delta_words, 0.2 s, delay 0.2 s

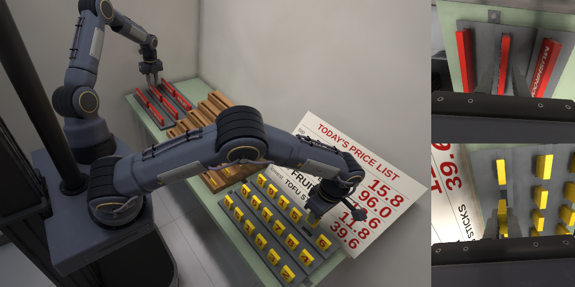R 351 653 405, 0 100 0, -82 0 -57, 11. L -285 675 1193, 0 100 0, 82 0 57, 27. Base. Camera 737, 5 67 74, 100 -8 0

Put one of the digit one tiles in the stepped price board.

R left 28 up 61 away 64 tipaway 0 close 11 L right 0 B500500500
